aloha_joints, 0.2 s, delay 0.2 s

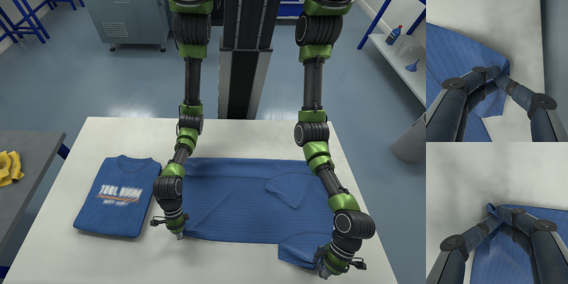R joints 6 21 88 15 -68 157, 663 -259 836, 4 0 -100, -96 -27 -4, 0, tips 0 -6 146, 12 9 147, -12 9 147. L joints 4 38 63 17 -62 153, 763 241 858, 5 0 -100, 94 -33 4, 0, tips 0 7 145, 12 -4 147, -12 -4 147. Torso joints 581. Base. Camera 844 -125 1677, -58 -2 -81, -3 100 0
[0.072, 0.665, 1.100, 0.297, -1.079, 2.678, 0.00, 0.000, 0.007, 0.145, 0.012, -0.004, 0.147, -0.012, -0.004, 0.147, 0.113, 0.360, 1.532, 0.265, -1.195, 2.748, 0.00, 0.000, -0.006, 0.146, 0.012, 0.009, 0.147, -0.012, 0.009, 0.147, 0.581, 0.000, 0.000, 0.000]

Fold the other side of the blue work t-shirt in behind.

[0.074, 0.586, 1.303, 0.293, -1.147, 2.700, 0.00, 0.000, -0.009, 0.137, 0.012, 0.008, 0.141, -0.012, 0.009, 0.141, 0.120, 0.317, 1.617, 0.280, -1.184, 2.741, 0.00, 0.000, 0.013, 0.137, 0.012, -0.004, 0.141, -0.012, -0.006, 0.141, 0.581, 0.000, 0.000, 0.000]
